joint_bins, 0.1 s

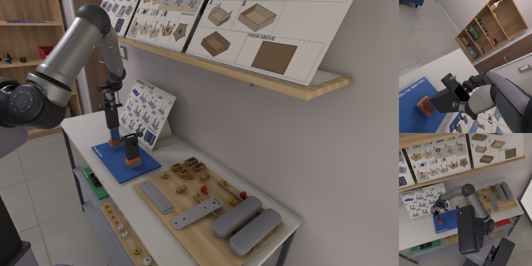R joints 143 17 9 104 32 -20 -85, 521 -106 232, 0 -2 -100, 65 76 -1, 23, tips 14 19 105, 20 56 105, 4 55 106, -8 37 46. Torso joints 819. Base. Camera -422 -632 655, 88 9 -47, 14 -99 5

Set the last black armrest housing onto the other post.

119 132 132 126 126 134 124 28 128 128 128 128 128 128 128 128 128 128 128 128 128 128 128 128
